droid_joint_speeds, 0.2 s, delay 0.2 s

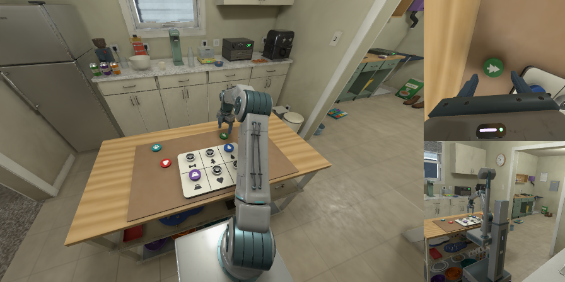R joints 24 46 14 72 -11 64 55, 659 -172 77, -1 0 -100, -90 -43 0, 74. Torso joints 415. Base. Camera 2 125 651, 69 -22 -69, -30 -95 0

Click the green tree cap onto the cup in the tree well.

[0.00, 0.03, -0.01, 0.02, 0.00, -0.04, 0.00, 0.32, 0.000, 0.000, 0.000, 0.00]
